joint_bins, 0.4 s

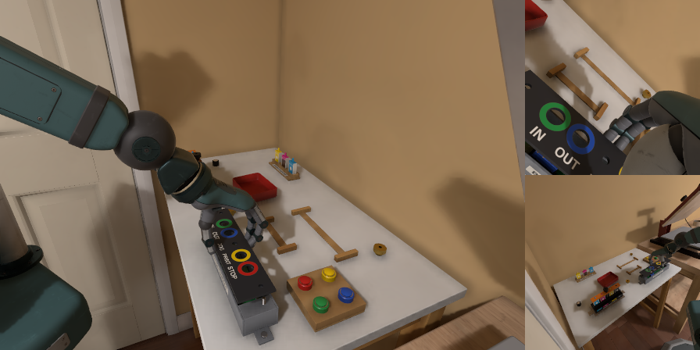R joints -54 -2 127 18 0, 311 375 935, 0 0 -100, 58 81 0, 53, tips 16 11 124, 24 79 125, 6 79 125. Torso joints 492. Base. Camera 570 48 1263, -47 77 -43, 85 52 0

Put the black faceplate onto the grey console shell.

128 138 133 113 128 101 128 128 128 128 128 128 128 128 128 128 128 128 128
